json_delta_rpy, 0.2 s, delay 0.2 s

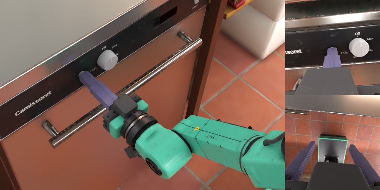R 465 37 981, 0 0 -100, 0 -100 0, 80. L 552 490 802, 100 -1 0, -1 -100 0, 0. Camera 98 801 1492, 41 -43 -81, -68 -73 4

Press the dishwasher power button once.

{"right": {"position": {"x": -0.2, "y": 0.5, "z": -0.4}}, "left": {"position": {"x": 2.1, "y": 0.1, "z": 0.1}}}
